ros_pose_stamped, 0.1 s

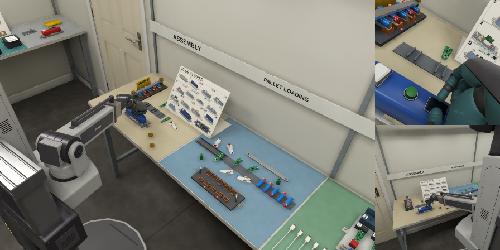R 665 187 876, 4 22 -97, 98 -18 0, 0, tips 18 34 104, 18 61 104, 7 34 81, -8 30 74, -17 31 66. Base. Camera -368 -969 2065, 61 46 -65, 59 -80 -1
pose: {position: {x: 0.6649, y: 0.1868, z: 0.8755}, orientation: {x: -0.762, y: -0.638, z: -0.087, w: 0.072}}
gripper: {position: 0.0000}
thumb: {thumb_x: 0.0175, thumb_y: 0.0345, thumb_z: 0.1041}
index: {index_x: 0.0185, index_y: 0.0609, index_z: 0.1042}
middle: {middle_x: 0.0066, middle_y: 0.0342, middle_z: 0.0814}
ring: {ring_x: -0.0082, ring_y: 0.0305, ring_z: 0.0737}
little: {little_x: -0.0175, little_y: 0.0313, little_z: 0.0661}
base: {forward: 0.0000, left: 0.0000, turn_left: 0.000}

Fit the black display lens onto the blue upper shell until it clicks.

pose: {position: {x: 0.6648, y: 0.1869, z: 0.8746}, orientation: {x: -0.762, y: -0.638, z: -0.087, w: 0.072}}
thumb: {thumb_x: 0.0195, thumb_y: 0.0535, thumb_z: 0.0921}
index: {index_x: 0.0225, index_y: 0.0429, index_z: 0.0922}
middle: {middle_x: 0.0066, middle_y: 0.0332, middle_z: 0.0774}
ring: {ring_x: -0.0082, ring_y: 0.0295, ring_z: 0.0697}
little: {little_x: -0.0165, little_y: 0.0313, little_z: 0.0631}
base: {forward: -0.0001, left: -0.0001, turn_left: 0.000}
